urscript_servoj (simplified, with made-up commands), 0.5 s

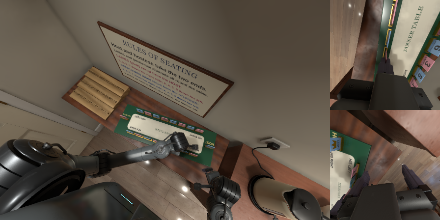R joints -28 13 -17 132 16 -102 49, 252 -204 936, 0 0 -100, -69 -73 0, 94. L joints -4 7 -44 109 10 -102 138, 305 23 902, 0 0 -100, 97 24 0, 2. Torso joints 566. Base. Camera 207 31 1674, 31 20 -93, 55 -84 0
right: servoj([-0.4806, 0.2356, -0.2994, 2.3057, 0.2736, -1.7876, 0.8619])
right: rq_move(0)
left: servoj([-0.0679, 0.1168, -0.7641, 1.9025, 0.1751, -1.7792, 2.4142])
left: rq_move(250)
set_torso([0.566])
set_base([0.000, 0.000, 0.0000])

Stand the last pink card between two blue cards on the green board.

right: servoj([-0.4810, 0.2345, -0.2986, 2.3056, 0.2739, -1.7876, 0.8606])
left: servoj([-0.0785, 0.1134, -0.7582, 1.8640, 0.1784, -1.7289, 2.4022])
left: rq_move(255)
set_base([0.000, 0.000, -0.0001])
